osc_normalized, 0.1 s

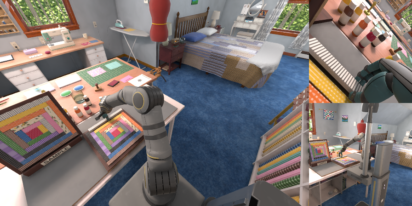R 570 -37 47, -9 0 -100, 100 0 -9, 18, tips 13 24 104, 20 54 105, 6 54 105. Base. Camera -4 99 669, 49 -52 -70, -73 -69 0

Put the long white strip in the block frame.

[-0.009, -0.001, -0.005, 0.000, 0.000, 0.000, 0.93, 0.000, 0.000, 0.000, 0.000, 0.000, 0.000, 0.000, 0.000, 0.000, 0.000, 0.000, 0.000]
